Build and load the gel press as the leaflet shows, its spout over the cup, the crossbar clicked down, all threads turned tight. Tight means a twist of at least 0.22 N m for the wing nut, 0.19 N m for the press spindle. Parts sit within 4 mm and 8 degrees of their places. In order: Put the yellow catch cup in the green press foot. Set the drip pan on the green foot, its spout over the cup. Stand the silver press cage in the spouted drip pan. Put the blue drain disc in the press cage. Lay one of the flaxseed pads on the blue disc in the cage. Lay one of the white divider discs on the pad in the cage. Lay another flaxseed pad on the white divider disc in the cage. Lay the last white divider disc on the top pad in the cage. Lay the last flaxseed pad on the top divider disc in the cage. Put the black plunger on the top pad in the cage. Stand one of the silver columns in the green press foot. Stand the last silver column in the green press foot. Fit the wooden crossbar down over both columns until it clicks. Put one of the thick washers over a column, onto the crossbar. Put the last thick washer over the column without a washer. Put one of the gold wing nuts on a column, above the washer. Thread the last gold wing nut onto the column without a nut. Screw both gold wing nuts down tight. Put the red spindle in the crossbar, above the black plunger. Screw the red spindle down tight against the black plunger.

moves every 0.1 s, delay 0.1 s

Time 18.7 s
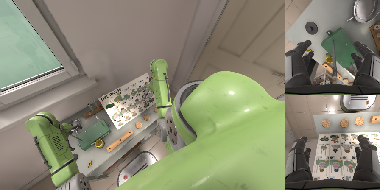C553 R520645359500600500421500439126t518426647i518574647m482574647r482426647e530610288 L384667294501600500477500597112t519564646i518436647m482437647r482564647e434624236

L453510516500460501500
L455520521500460501500
L459528529500458501500
L465532538500456501500
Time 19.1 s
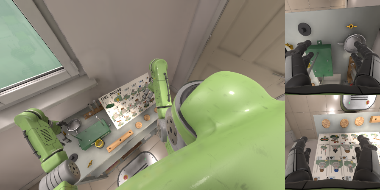C553 R520645359500600500421500439126t518426647i518574647m482574647r482426647e530610288 L366676304501600499427502568112t519564646i518436647m482437647r482564647e420623248

L478531545501457502500
L493528546501460502500
L505522539502468502500
L509516528502477501500
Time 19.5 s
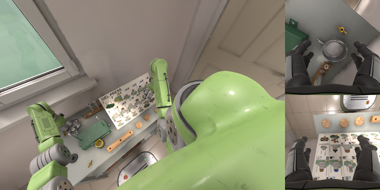C553 R520645359500600500421500439126t518426647i518574647m482574647r482426647e531610287 L362686319501600499404501526112t519564646i518436647m482437647r482564647e412615261

L508510515501487501500
L505504506501495501500
hold
hold
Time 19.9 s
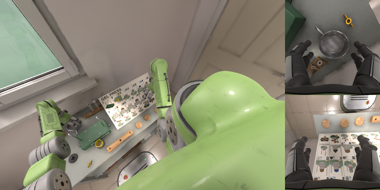C553 R520645359500600500421500439126t518426647i518574647m482574647r482426647e530610287 L364688323500600500401500515112t519564646i518436647m482437647r482564647e412613264

hold
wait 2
L501499500
hold
hold
